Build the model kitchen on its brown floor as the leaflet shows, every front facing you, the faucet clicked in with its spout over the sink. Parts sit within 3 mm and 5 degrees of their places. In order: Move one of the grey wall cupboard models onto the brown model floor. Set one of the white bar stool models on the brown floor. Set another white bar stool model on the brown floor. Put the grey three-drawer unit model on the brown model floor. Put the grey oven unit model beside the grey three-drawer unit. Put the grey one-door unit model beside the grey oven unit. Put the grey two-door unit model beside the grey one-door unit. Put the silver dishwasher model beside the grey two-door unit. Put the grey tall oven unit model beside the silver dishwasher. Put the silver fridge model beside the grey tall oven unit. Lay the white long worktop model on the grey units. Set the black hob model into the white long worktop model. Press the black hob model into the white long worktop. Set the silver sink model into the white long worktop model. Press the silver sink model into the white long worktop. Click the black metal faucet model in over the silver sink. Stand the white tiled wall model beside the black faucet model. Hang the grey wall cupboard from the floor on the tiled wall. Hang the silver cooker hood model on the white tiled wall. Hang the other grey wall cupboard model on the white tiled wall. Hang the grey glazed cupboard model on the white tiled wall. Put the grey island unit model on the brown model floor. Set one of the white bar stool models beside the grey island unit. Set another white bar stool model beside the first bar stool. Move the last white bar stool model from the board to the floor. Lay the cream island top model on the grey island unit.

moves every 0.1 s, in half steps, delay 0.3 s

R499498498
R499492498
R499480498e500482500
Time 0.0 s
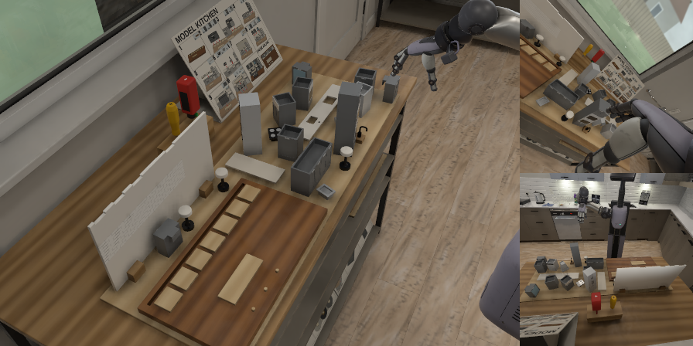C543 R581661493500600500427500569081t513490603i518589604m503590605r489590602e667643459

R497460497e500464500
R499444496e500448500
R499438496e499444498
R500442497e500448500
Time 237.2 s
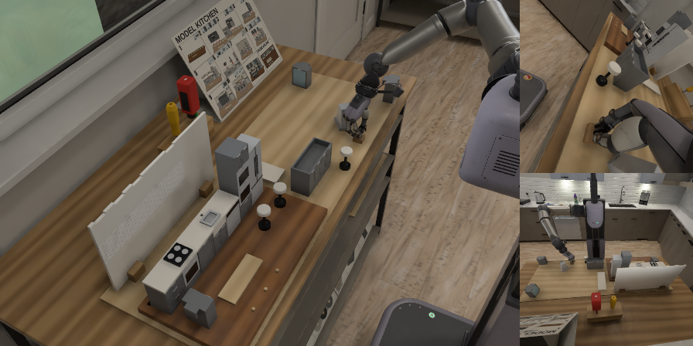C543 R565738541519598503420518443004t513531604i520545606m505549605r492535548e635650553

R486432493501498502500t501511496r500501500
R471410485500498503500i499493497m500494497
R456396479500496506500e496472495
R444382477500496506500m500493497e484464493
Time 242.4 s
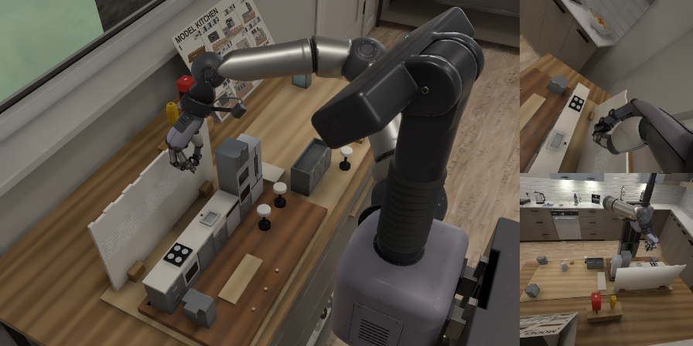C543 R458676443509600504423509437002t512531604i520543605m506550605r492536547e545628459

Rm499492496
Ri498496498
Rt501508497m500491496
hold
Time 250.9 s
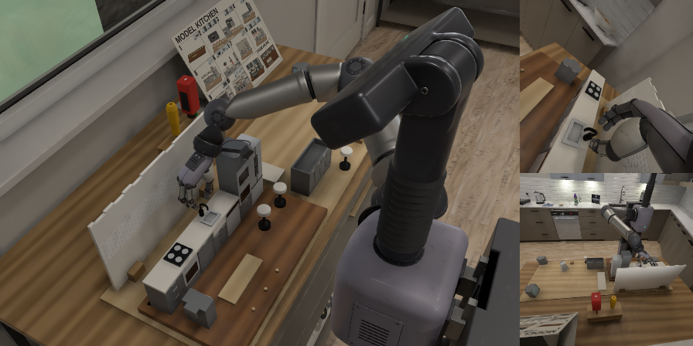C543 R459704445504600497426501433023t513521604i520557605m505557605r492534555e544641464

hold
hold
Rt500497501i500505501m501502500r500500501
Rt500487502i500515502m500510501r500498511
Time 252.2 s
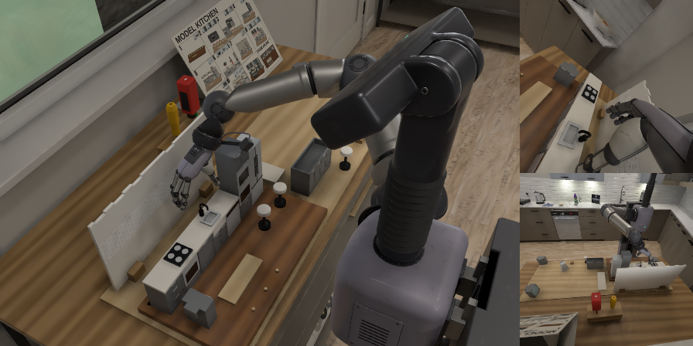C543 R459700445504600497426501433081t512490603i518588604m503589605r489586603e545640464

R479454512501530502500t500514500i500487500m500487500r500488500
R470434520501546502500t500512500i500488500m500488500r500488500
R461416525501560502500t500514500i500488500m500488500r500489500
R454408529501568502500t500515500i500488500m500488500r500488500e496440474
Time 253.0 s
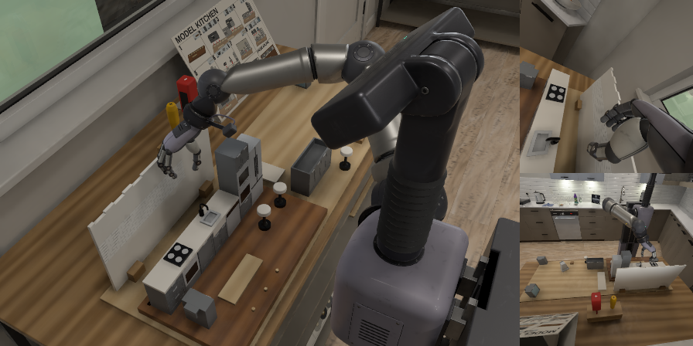C543 R451684451502600497405501468033t512518604i518562605m503565605r490566602e545630460

R451488531504572502500t501509498i500494499m500498499e443444439
R454492529503568500500t500502500i500498500m500499500e437454435
R463494524503558500500t501508498i500495499m500496499e444468443
R470494517503546500500t500496501i500503500m500499500
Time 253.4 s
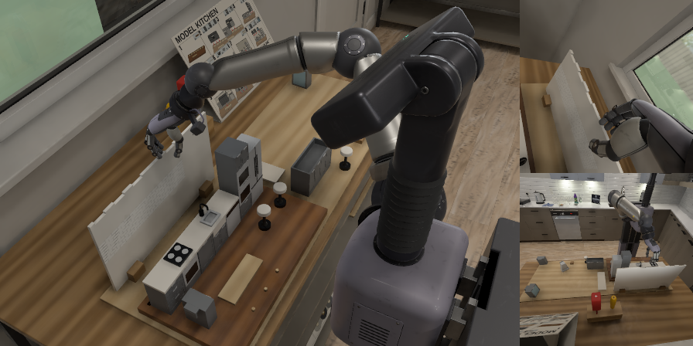C543 R441679458500600499402501518023t513522604i518556605m503559605r490558602e536617450

R482494510503528500500
R493496504501514502500
Rm500500501
R500498497
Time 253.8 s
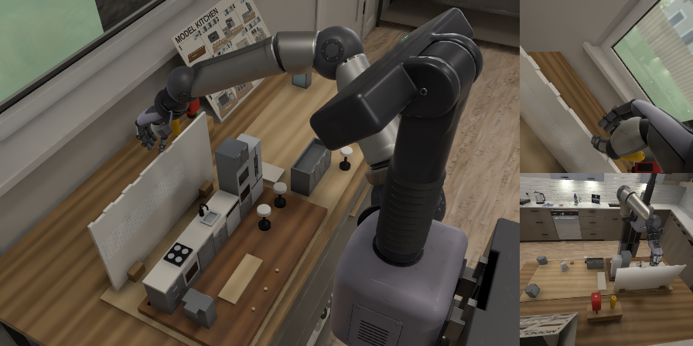C543 R436678462500600500410500545018t513525604i518555605m503557605r490558602e529613443

hold
hold
hold
hold
hold
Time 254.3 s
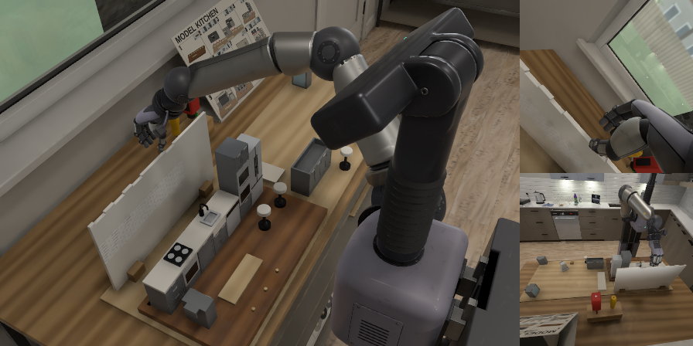C543 R435678462499600500412500548023t513521604i518557605m503557606r490558602e527613441

hold
hold
R502498496
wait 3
R498508488
R494518481
R493530480
R494534484
R497538490
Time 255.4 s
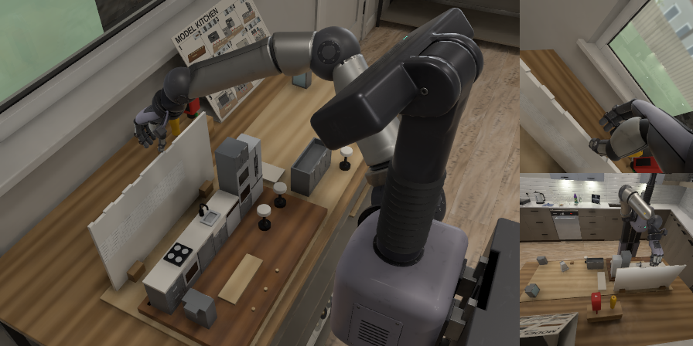C543 R435678462499600500412500548023t513521604i518557605m503557606r490558602e527613441

R499538493500500497500
R500538497
R500534497
R500522497
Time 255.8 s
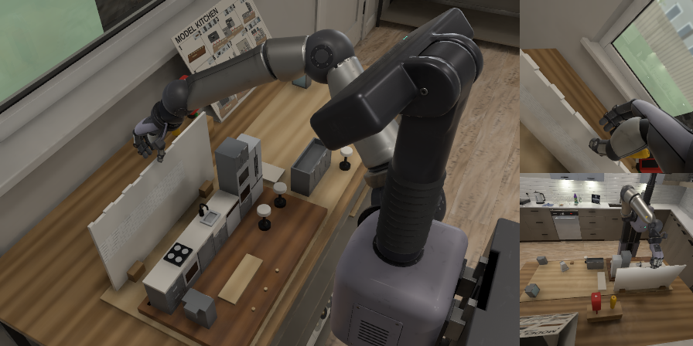C543 R434684459499600500412500548023t513521604i518557605m503557606r490558602e525613439

hold
hold
Rt500504500i500497501m500495500r500495500
R502500499t500505500m500494500
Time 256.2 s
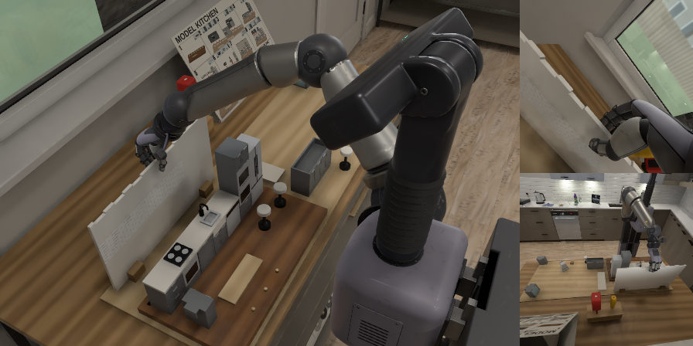C543 R434690459501600500412501548023t513521604i518557605m503557606r490558602e522615439

Rt500505500i500496500m500494500r500495500
Rt500504500i500493500m500494500r500494500
R500498497t500504500i500493500m500494500r500495500
Rt500504500i500494500m500494500r500494500
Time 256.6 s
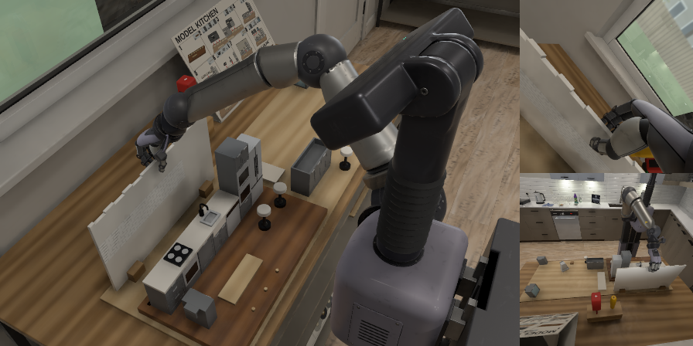C543 R434690459501600500412501548018t513524604i518556606m503553606r490554602e522615439

Rt499504500i500493499m500494499r500494500
Rt499500500i500493499m500499499r500494500
Rt501510497i499494498m500496498r500494500
Rt502521492i499491496m501495497r500497498
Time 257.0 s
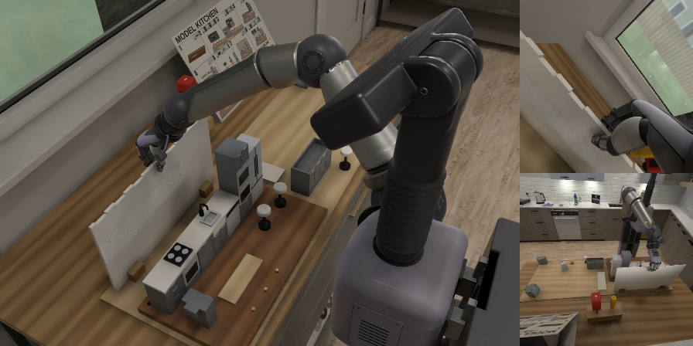C543 R434691459501600500412501548007t513528605i518548606m503547606r490548602e522615439

Rt504529486i499488493m501492496r501495498
Ri499488494
Ri499487494m500491496r501495498
Rt503527488r501494497
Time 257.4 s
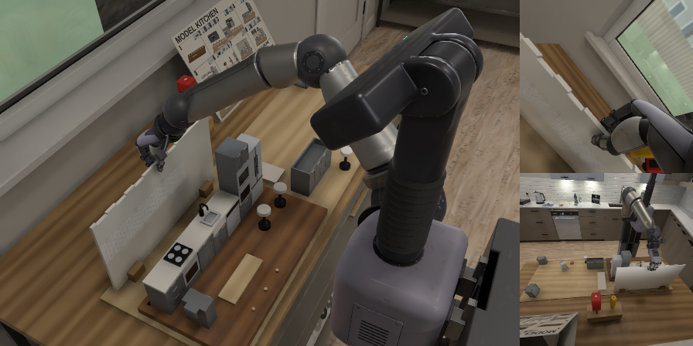C543 R434690459501600500412501548004t513528605i517544605m503545605r489544603e522615439

hold
hold
hold
R500492497
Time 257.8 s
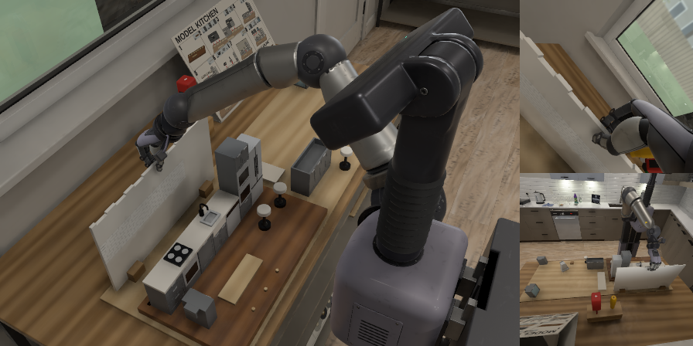C543 R434691459501600500412501547002t513529604i520544605m503544605r489544603e522615439

R500484497
R500476497
R502468496
R502464496
R502462496
R500462497
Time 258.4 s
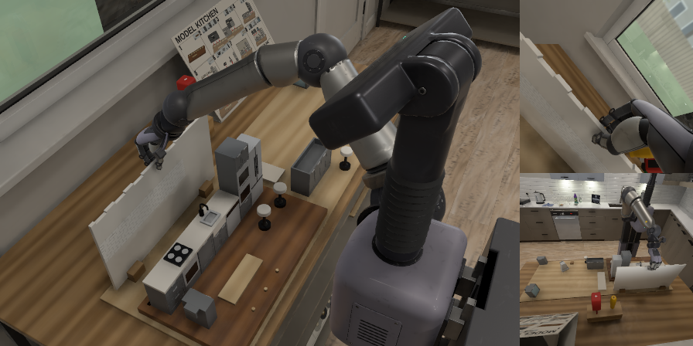C543 R434689459501600500412501548002t513529605i520544605m502544605r489544603e522614439

R500464497
R499466498
R497466497
R497466497
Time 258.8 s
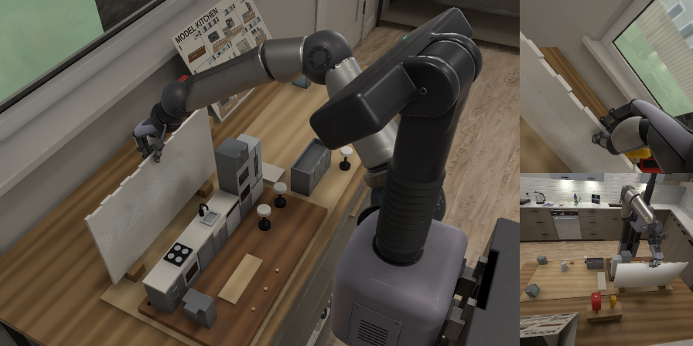C543 R434683459501600500412501548002t513529605i520544605m502544605r489544603e524613439

R496466498500498500500t503528487i496485493r500498499
R494464500
R493462501500496500500e503506510
R490456501
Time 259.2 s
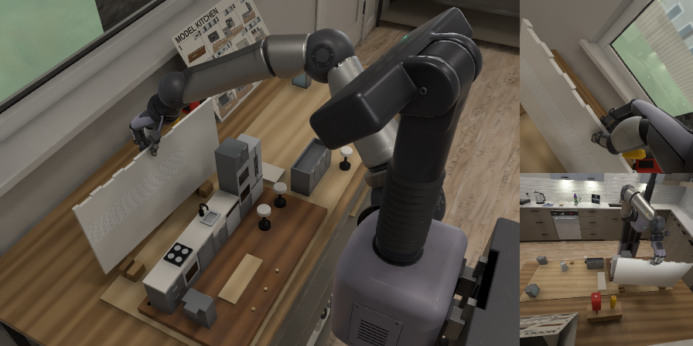C543 R433678459501600500412501548002t515529605i521545605m503543605r490542602e525612439

R488450502500496500500t501527487i494485492r501497499
R484446503499494498500
R483444504499494498500
R483448504499494498500
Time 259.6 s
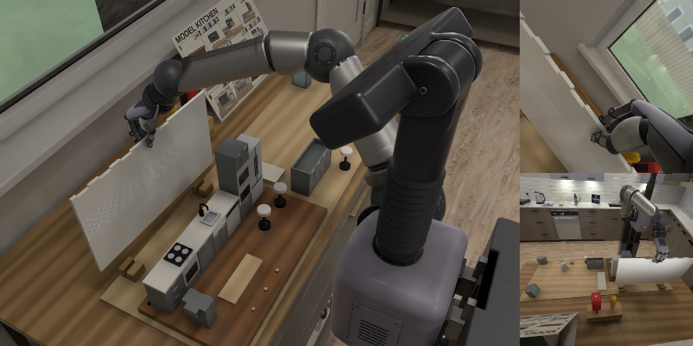C543 R431672460501600500411501546002t515529605i522544605m503543605r489543602e525613440

R483454504502494499500
R484460503502494499500
R487466503t500526487
R490474501500496500500
